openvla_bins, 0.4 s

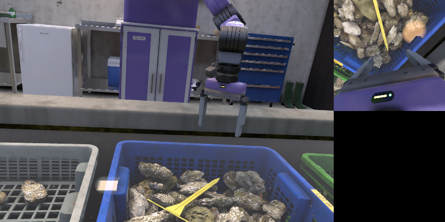R 162 49 775, -9 96 28, -82 -23 52, 110. Camera 949, 9 -94 -32

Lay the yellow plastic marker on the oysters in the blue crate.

124 100 136 133 129 129 255
